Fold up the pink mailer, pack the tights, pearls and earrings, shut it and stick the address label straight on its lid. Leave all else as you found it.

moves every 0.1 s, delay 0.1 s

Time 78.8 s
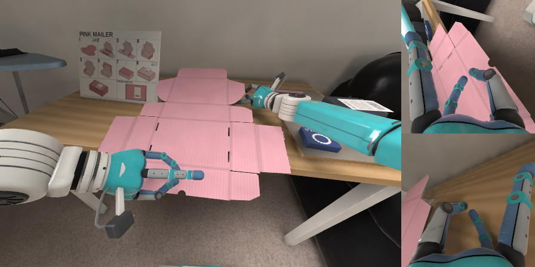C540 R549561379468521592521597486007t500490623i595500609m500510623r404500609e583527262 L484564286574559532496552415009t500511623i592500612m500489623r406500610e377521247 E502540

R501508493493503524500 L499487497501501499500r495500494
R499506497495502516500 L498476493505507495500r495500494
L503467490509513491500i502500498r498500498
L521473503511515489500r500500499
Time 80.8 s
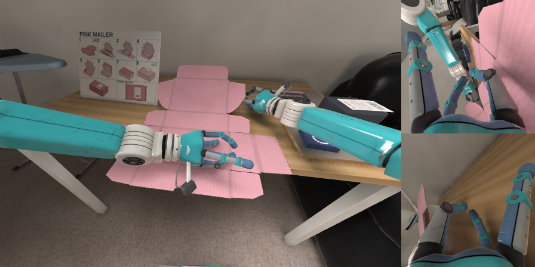C540 R548562375464519591496598478007t500490623i595500609m500510623r405500609e583529260 L517560301598519510489584447009t500511623i592500612m500489623r408500613e405514277 E502540

R494492496498491499500 Lr494500494
R490486491496484499500 Li504500496r492500492
R488484489495480499500e532474514
R487484487495478498500 Lr491500491
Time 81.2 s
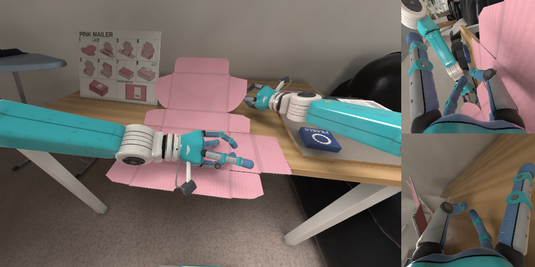C540 R544557373447523581502597474007t500490623i595500609m500510623r405500610e594522264 L518560301598519510489584447009t500511623i592500612m500489623r408500612e405514277 E502540

R483486481492476495500 Lr491500491
R480490473489476491500r496500496 Lr491500490
R481496468492480488500r495500496 Lr491500490
R483502467496485488500r494500495 L498504499r490500489
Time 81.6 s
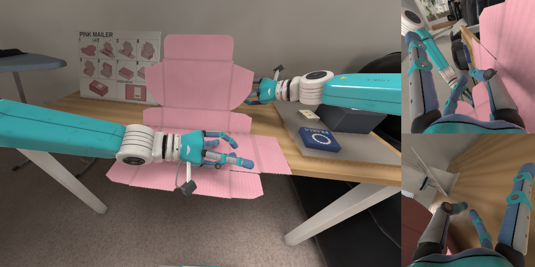C540 R535553362427538557523592467007t500490623i595500609m500510623r407500611e604508270 L518560301598519510489584447009t500511623i592500612m500489623r407500612e405514277 E502540

R486508468499490490500r494500494 Lr490500489
R488511471502494491500r494500494 Lr490500488
R489511476505496490500r495500495 Lr490500488
R488509480507496489500 Lr489500487
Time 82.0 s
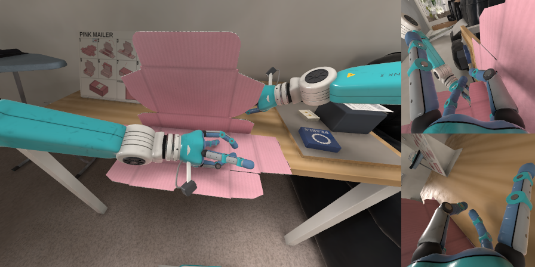C540 R529557350428548550539588472007t500490623i595500609m500510623r404500609e609501271 L518559301598518510489584447009t500511623i592500612m500489623r406500611e405514278 E502540

R487509483508496488500r494500494 Lr489500486
R487508487508496488500r496500496 Lr488500485
R491506492507496489500 Lr488500485
R493509492504496490500r499500499 Li502500498r488500485
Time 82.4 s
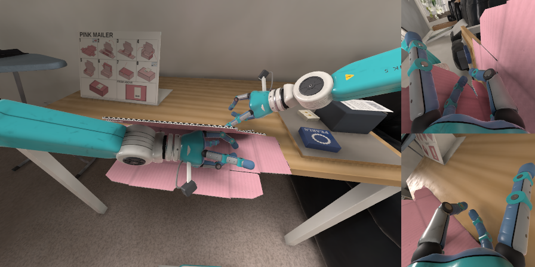C540 R525559345432553550554583484007t500490623i595500609m500510623r400500605e606485280 L518559300598518509489584447008t500511623i592500612m500490623r405500610e405514278 E502540

R495511494503498493500r499500499 Lr488500485
Rr499500499 Lr488500485
Li502500498r488500484
Rr500500499 Lr488500484
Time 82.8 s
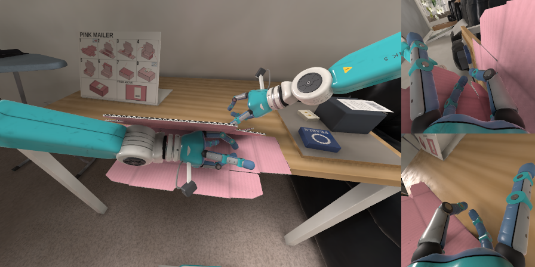C540 R524559344433556549557581484007t500490623i595500609m500510623r401500606e604481282 L518559300598518509489584447008t500511623i591500613m500490623r405500609e405514278 E502540

Rr500500499 Lm500498500r488500484
R496511496r501500501 Li504500497r488500484
Rr499500499 Lr488500484
Rr499500500 Lr488500484
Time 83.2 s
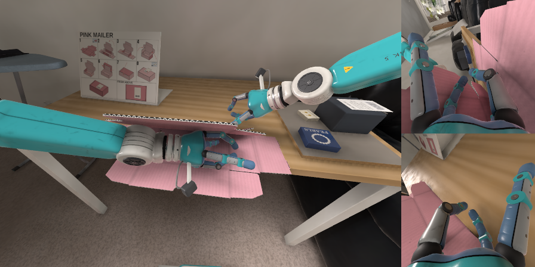C540 R524559344433557548557581484007t500490623i595500609m500510623r402500607e604481282 L518559300598518509489584447008t500511623i592500612m500490622r404500609e405514278 E502540

Rr501500501 Li503500497m500498501r488500484
Li503500497r488500484
Rr502500502 Li503500497m500498501r488500484
Rr502500502 Lm500498501r488500484
Lr488500484
Rr502500502 Lr488500484
Rr503500502 Lr488500484
Rr502500502 Lr488500484
Lr488500484
Rr503500503 Lr488500484
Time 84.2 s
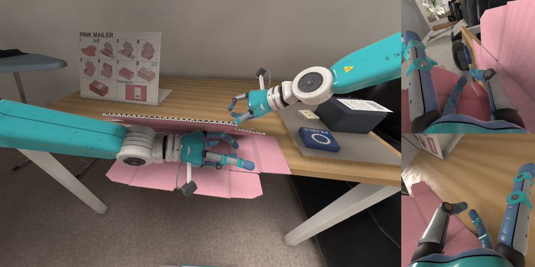C540 R524559344433557548557581484007t500490623i595500609m500510623r403500608e604481282 L518559300598518509489584447009t500511623i593500611m500489623r404500609e405514278 E502540

Rr502500501 Lm500499500r488500484
Rr501500501 Lr488500484
Rr502500502 Lr488500484
Rr501500501 Lr488500484
Lr488500484
Rr502500502 Lr488500484
Rr501500501 Lr488500484
Lr488500484
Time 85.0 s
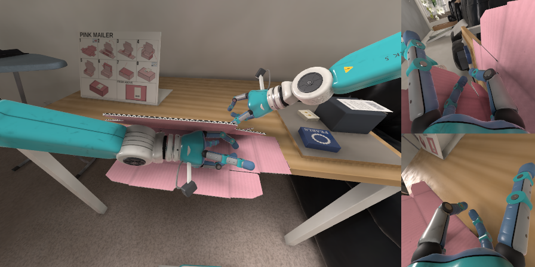C540 R524559343433557548557581484007t500490623i595500609m500510623r404500608e604481282 L518559300598518509489584447009t500511623i594500611m500489623r404500609e405514278 E502540

Rr502500502 Lr488500484
Rr501500500 Lr488500484
Lr488500484
Rr502500501 Lr488500484
Lr488500484
Rr501500500 Li503500497r488500484
Rr501500500 Lr488500484
Rr501500500 Lr488500484
Rr501500499 Lr488500484
Rr500500499 Lr488500484
Rr499500498 Lr488500484
Rr499500497 Lr488500484
Rr498500496 Lr488500484
Rr497500496 Lr488500484
Rr497500495 Lr488500484
Rr496500494 Lr488500484
Rr495500494 Lr488500484
Rr495500493 Lr488500484
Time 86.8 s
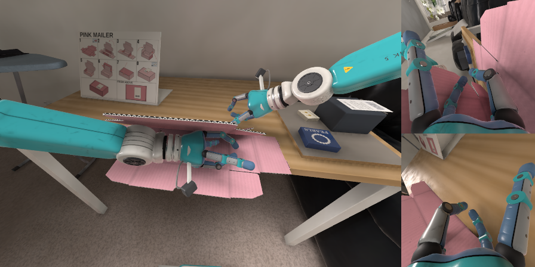C540 R524559344433556549557581484007t500490623i595500609m500510623r403500607e604481282 L518559300598518509489584447009t500511623i594500611m500489623r404500609e405514278 E502540

Rr495500492 Lr488500484
Rr495500493 Lr488500484
Rr495500492 Lr488500484
Rr494500492 Lr488500484
Rr494500491 Lr488500484
Rr494500491 Lr488500484
Rr493500490 Lr488500484
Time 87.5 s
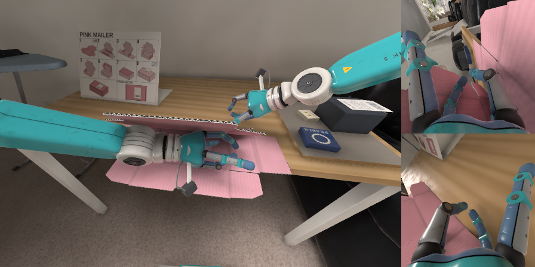C540 R524559344433556549557581484007t500490623i595500609m500510623r402500606e603481282 L518559300598518509489584447009t500511623i594500611m500489623r404500609e405514278 E502540

Rr493500490 Lr488500484
Rr492500489 Lr488500484
Rr492500489 Lr488500484
Rr492500488 Lr488500484
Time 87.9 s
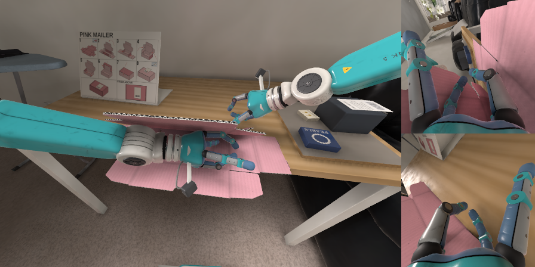C540 R524559344434556549557581484007t500490623i595500609m500510623r401500606e603481282 L518559300598518509489584447009t500511623i594500611m500489623r404500609e405514278 E502540

Rr492500488 Lr488500484
Rr491500488 Lr488500484
Rr491500488 Lr488500484
Rr491500487 Lr488500484
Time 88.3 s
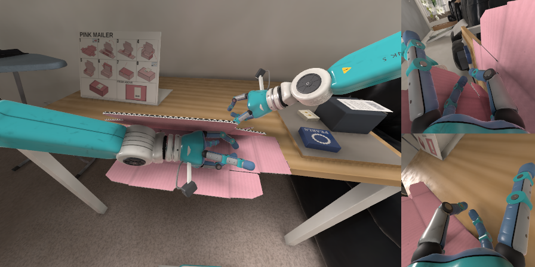C540 R524559344434556549557581484007t500490623i595500609m500510623r400500605e603481282 L518559300598518509489584447009t500511623i594500611m500489623r404500609e405514278 E502540

Rr491500487 Lr488500484
R497508496503499498500r491500487 Lr488500484
R499505500501500503500r491500487 Lr488500484
R503501505499502509500r491500487 Lr488500484
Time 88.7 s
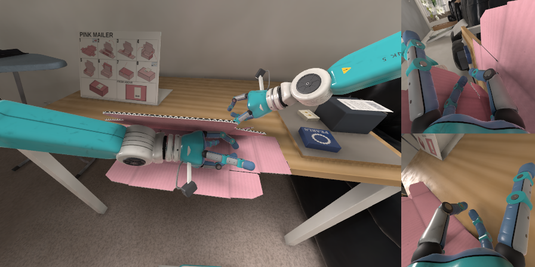C540 R524559344433556549556581483007t500490623i595500609m500510623r400500605e605484281 L518559300598518509489584447009t500511623i594500611m500489623r404500609e405514278 E502540

R508497511497505512500r491500487 Lr488500484
R513491517494506512500r491500487e507544475 Lr488500484
R514486522494504511500r492500488e499531484 Lm500501500r488500484
R514485525496503511500r495500492e492523492 Lr488500484
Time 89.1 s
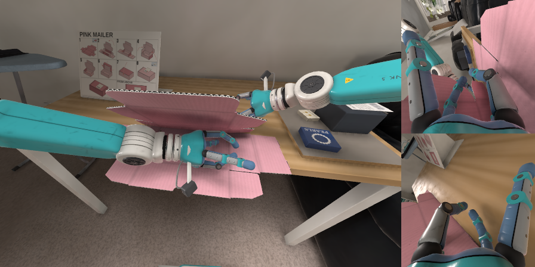C540 R529557350428549550540587472007t500490623i595500609m500510623r395500599e609503271 L518559300598518509489584447010t500511623i594500611m500488623r404500609e405514278 E502540

R519493528498502507500r500500499 Lr488500484
R527499529r503500503 Li503500497r488500484
R537500520500500501500r506500507 Lr488500484
R545496509r505500505 Lr488500484
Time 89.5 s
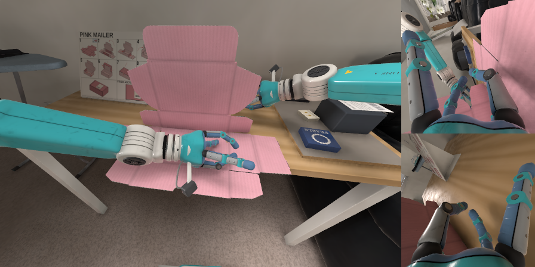C540 R539556361426545550533589469007t500490623i595500609m500510623r399500603e604508271 L518559300598518509489584447009t500511624i594500611m500489623r404500609e405514278 E502540

R550494503r503500503 Lr488500484
R548494501r502500502 Lr488500484
R531497501 Lr488500484
Lr488500484
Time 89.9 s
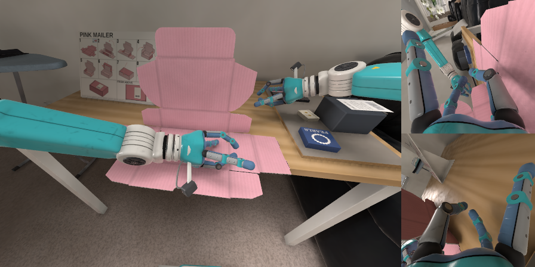C540 R559554362426545550532589469007t500490623i595500609m500510623r402500607e609506268 L518559300598518509489584447009t500511624i594500611m500489623r404500608e405514278 E502540

R500499501r501500501 Lr488500484
Lr488500484
Lr488500484
Lr488500484
Lr488500484
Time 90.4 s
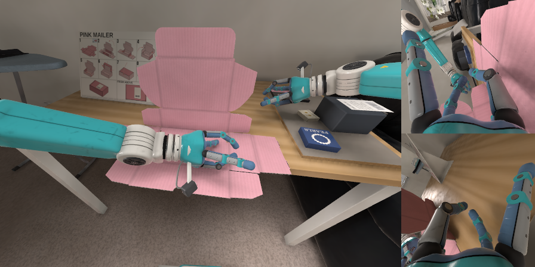C540 R560554362426544550532589469007t500490623i595500609m500510623r404500608e609506268 L518559300598518509489584447009t500511624i594500611m500489623r403500608e405514278 E502540

R499500501 Lr488500484
Lr488500484
Lr488500484
Lr488500484
Lr488500484
R502497492 L493500503495498502500r488500484
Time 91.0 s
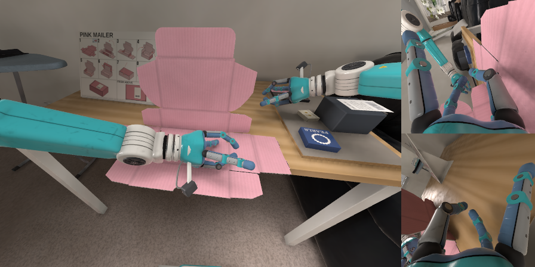C540 R560554362425544550532589469007t500490623i595500609m500510623r404500608e609506268 L518559300598518509489584447009t500511624i594500611m500489623r403500608e405514278 E502540

R505492473 L487488505493497506500r488500484
R508487456498501500500 L481478505491496510500r489500484
R508483446491504503500 L475479508487494518500r499500498
R506482442483508505500 L467489513482490528500r505500506
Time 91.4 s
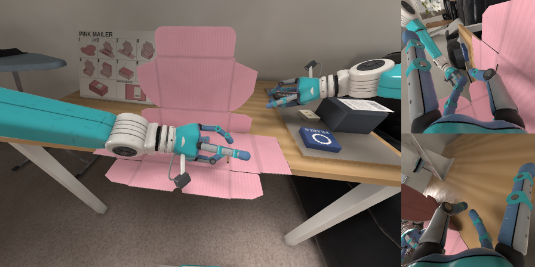C540 R562550350426546550532589466007t500490623i595500609m500510623r404500608e625501255 L512554302595530511482577439009t500511624i594500611m500489623r395500599e398502282 E502540

R494486443477511507500 L464496516480486532500r506500507e498432526
R483491447474513508500 L465499516482485531500r505500505
R479496459477512507500 L471500513487487526500r504500504
R480499472482510505500 L478500509491489520500
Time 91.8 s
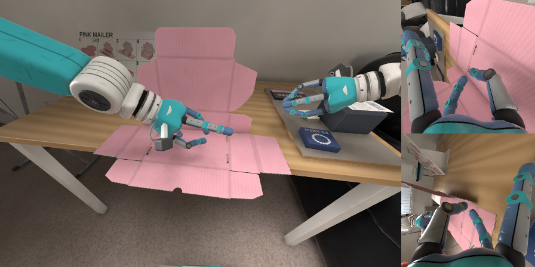C540 R559545327430554546515574435007t500490623i595500609m500510623r404500608e636482250 L497554310569571514469546417009t500511624i594500610m500489623r402500607e399476291 E502540

R481501478486509504500 L483500507493491517500
R480500478486509504500 L484500508493491516500
R479500477486509504500 L483500509494490517500e518478507
R479501475485510503500e475463530 L481501509494488518500e510487504
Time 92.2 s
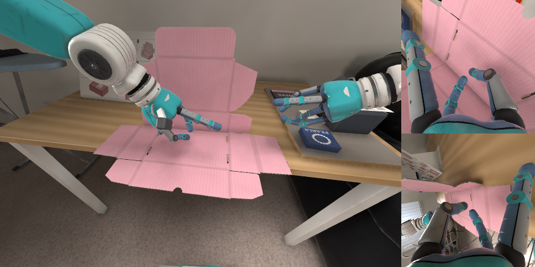C540 R549545317431559542501559419007t500490623i595500609m500510623r404500608e630464261 L488555313546588514472529408009t500511624i594500610m500489623r403500608e405467294 E502540

R479502474484511503500e474470526 L480501510495487519500e517486504
R475502471483513503500e471477526 L479504512495486521500i503500497e525486505
R467502465479516504500e464481530 L477508519496482527500e539492509
R462506460475519504500 L474514523496481528500
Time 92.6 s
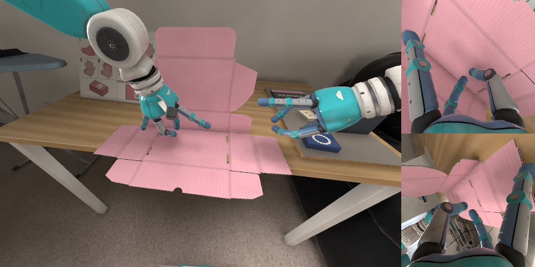C540 R539546305435566539483537409007t500490623i595500609m500510623r404500608e617454273 L478557319515598513486515402009t500511624i594500610m500489623r404500608e416462297 E502540

R459512462475521504500 L474515525498486520500
R457519465476522503500 L478518522499492512500
R455525468476522503500 L489520516
R455528470477523502500 L498519509
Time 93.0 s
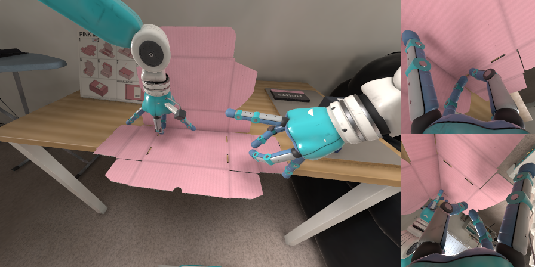C540 R521553289442575531453500412007t500490623i595500609m500510623r404500608e597460286 L468564329486599510501510400009t500511624i594500610m500489623r404500608e424469297 E502540

R456528470477524502500e452538516 L501516503501500500500
R456527470478525502500 L501511500
R455528470479526501500 L500506499
R455529471482523500500
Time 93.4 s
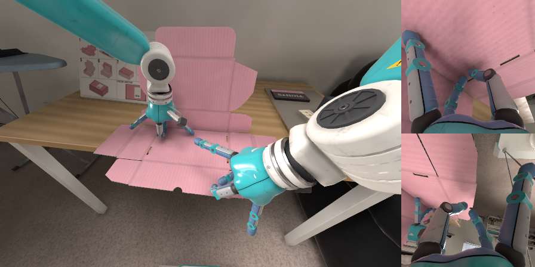C540 R501565276450583523426472439007t500490623i595500609m500510623r404500608e578478291 L468570331486598510501510401006t500508622i594500610m500489623r404500608e426472298 E502540

R455529472486517500500e455544492 Lt500503502
R456529472492511500500e455540488 Lt500504503
R458530475497505500500
R465527480 Lt500505503
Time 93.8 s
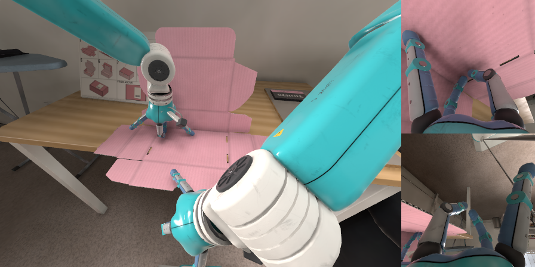C540 R482578263455587519414463464007t500490623i595500609m500510623r404500608e558496286 L468570330486598510501510401006t500508622i594500610m500489623r404500608e426472298 E502540

R481515490 Lt500506503
R495504497
Lt500507503
hold
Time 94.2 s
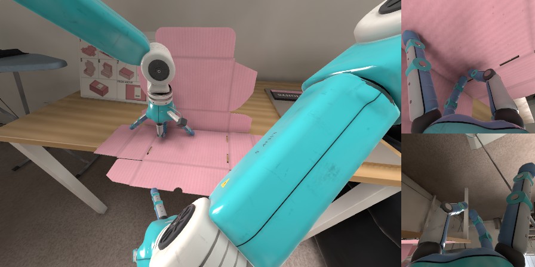C540 R475584259455587519414463464007t500490623i595500609m500510623r402500607e553501283 L468570330486598510501510401006t500509622i594500610m500489623r404500608e426472298 E502540

Lt500507504
Lt500507504
Rr502500501 Lt500508504
R501500501 Lt500508504
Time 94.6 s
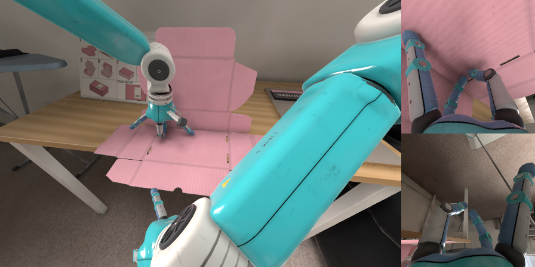C540 R475584259455587519414463464007t500490623i595500609m500510623r402500607e554501283 L468570331486598510501510401007t500509622i594500610m500489623r404500608e426472298 E502540

hold
Lt500509505
Rr502500502
Rr502500502
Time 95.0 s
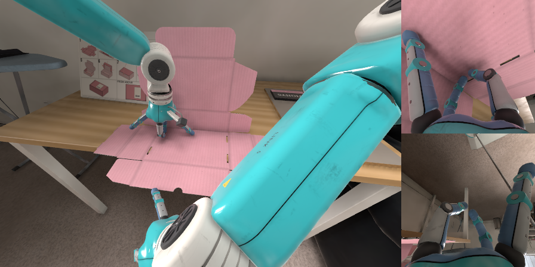C540 R475584259455587519414464464007t500490623i595500609m500510623r403500607e554501283 L468569331486598510501510401007t500509622i594500610m500489623r404500608e426472298 E502540

R497508505 Lt500509504
R494517511499500500500r501500501 Lt500510504
R491514519r501500501
R491503527r501500501
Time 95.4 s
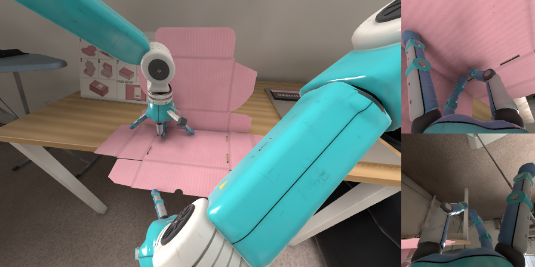C540 R473588261455587519414463464007t500490623i595500609m500510623r404500608e553503282 L468569331486598510501511401007t500509622i594500610m500489623r404500608e426472298 E502540

R493490522499500498500r501500501 Lt500511505
R498479510499500496500e490474509 Lt500512505
R501469506498500493500r502500502
R502464510498500491500r502500502 Lt500512505
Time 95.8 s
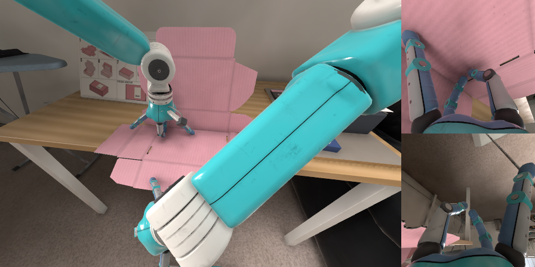C540 R472583268458589519413467463007t500490623i595500609m500510623r404500609e549493285 L468570331486598510501511401007t500509622i594500610m500489623r404500608e426472298 E502540

R503464515499500490500r500500501 Lt500512505
R504470519499500490500r499500499 Lt500513505
R505476524498500490500r499500499
R505482526496500491500r499500499 Lt500513505
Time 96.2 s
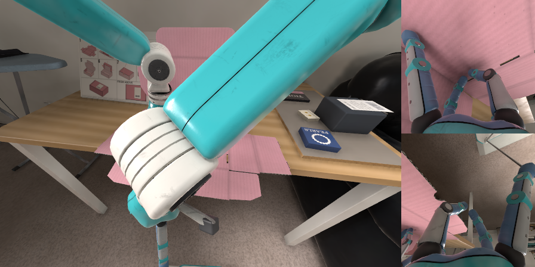C540 R474570275472594517409479463007t500490623i595500609m500510623r405500610e546476289 L468570331486598510501511401007t500510623i594500610m500489623r404500608e426472298 E502540

R505487527496499491500 L499506498t500513505
R505492527496499490500r497500497
R504498525495499490500e493496498 Lt500513505
R504503523495499491500e491502497
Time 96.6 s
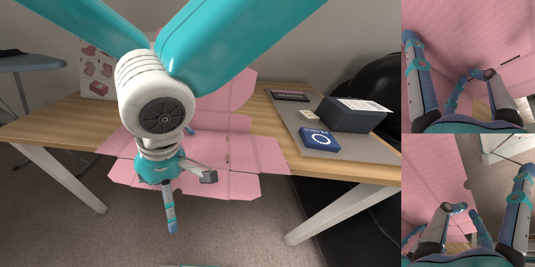C540 R477566287485598511408491463007t500490623i595500609m500510623r406500610e544471289 L468570331486598511501511401008t500510623i595500610m500489623r404500608e426472298 E502540

R503506520496500491500r497500497e490510496 Lt500513505
R501509515496501491500e488516494
R500507509497501493500
hold
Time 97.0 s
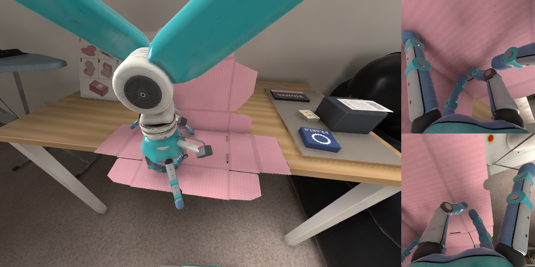C540 R478570294499600505407501463007t500490623i595500609m500510623r406500611e539476286 L468570331486598510501511401008t500510623i595500610m500489623r404500608e426472297 E502540

hold
hold
hold
Lt500512505
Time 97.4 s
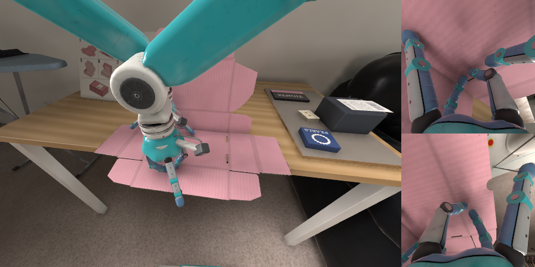C540 R478570294500600504407502463007t500490623i595500609m500510623r406500611e539476286 L468570331486598511501511401008t500510623i595500610m500489623r404500608e426472298 E502540

hold
hold
hold
hold
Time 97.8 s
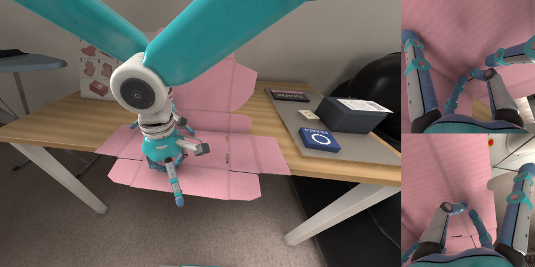C540 R478570294500600505407502463007t500490623i595500609m500510623r406500611e539476286 L468570331486598510501511401008t500510623i595500610m500489623r404500608e426472298 E502540

hold
hold
Lt500511505
hold
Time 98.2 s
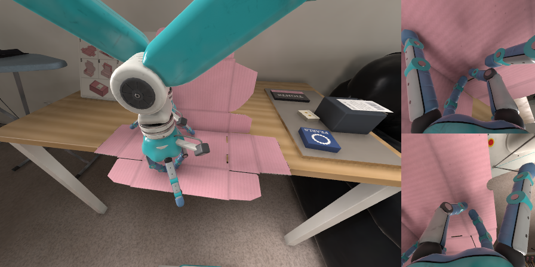C540 R478570294500600505407502463007t500490623i595500609m500510623r406500611e539476286 L468570331486598510501511401008t500510623i595500610m500489623r404500608e426472298 E502540

hold
hold
R500495494502499504500
R499489485505499510500
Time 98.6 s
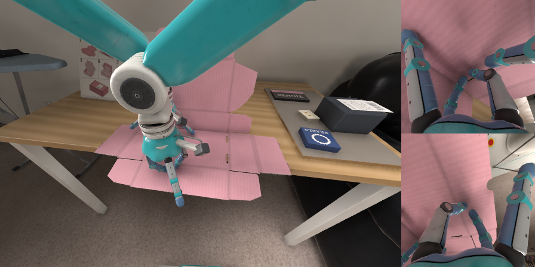C540 R478570294499600505407501463007t500490623i595500609m500510623r406500611e540475287 L468570331486598510501511401008t500510622i595500609m500489623r404500608e426472298 E502540

R497489476506499513500
R496494469505501512500
R508499468503501508500
R526503471
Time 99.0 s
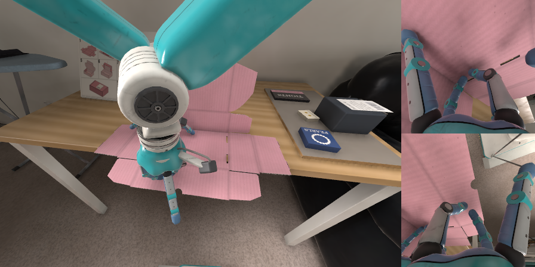C540 R477566283482598513408488463007t500490623i595500609m500510623r406500611e545470289 L468570331486598510501511401008t500510623i595500609m500489623r404500608e426472298 E502540

R536505473
R537505474
R525503482
R510501493
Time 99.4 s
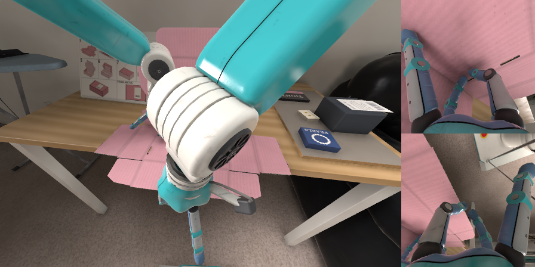C540 R491568272481597513408487463007t500490623i595500609m500510623r406500611e553471291 L468570331486598510501511401008t500510622i595500609m500489623r404500608e426472298 E502540

hold
hold
R487508486501501505500
R473517473502501510500
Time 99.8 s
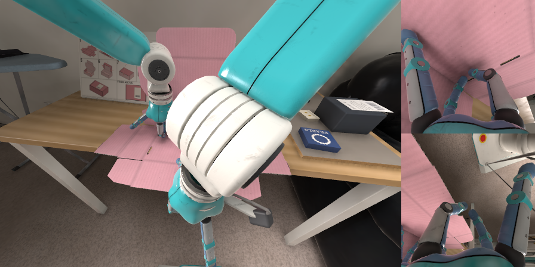C540 R491569271480597514408486463007t500490623i595500609m500510623r406500611e553474291 L468570331486598510501511401008t500510623i596500609m500489623r404500608e426472297 E502540

R468522468502501512500
R468524472503501512500 Li501500499
R471531478503501513500e490546483
R474536486502500512500
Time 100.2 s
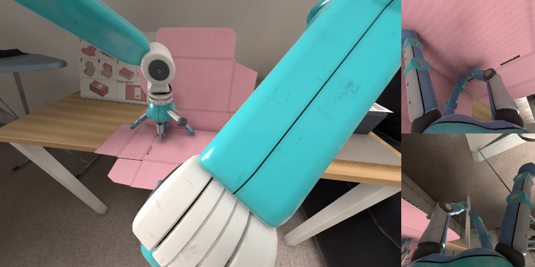C540 R477579258463591517411471465007t500490623i595500609m500510623r406500611e547493285 L468570331486598510501511401008t500510623i595500609m500489623r404500608e426472298 E502540

R481537497501500508500
R488534506
R495521513
R500508517
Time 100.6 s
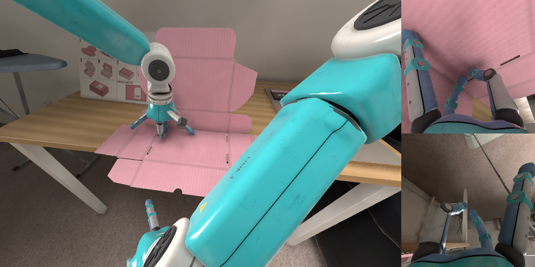C540 R469594258455587519414463465007t500490623i595500609m500510623r406500611e546505279 L468570331486598510501511401008t500510623i595500609m500489623r404500608e426472298 E502540

R503499522
R503495523
R502495516
hold
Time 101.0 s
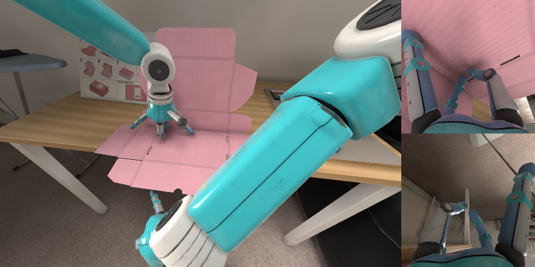C540 R471594266455587519414463465007t500490623i595500609m500510623r406500611e548502281 L468570331486598510501511401008t500510623i595500609m500489623r404500608e426472297 E502540

hold
hold
hold
hold
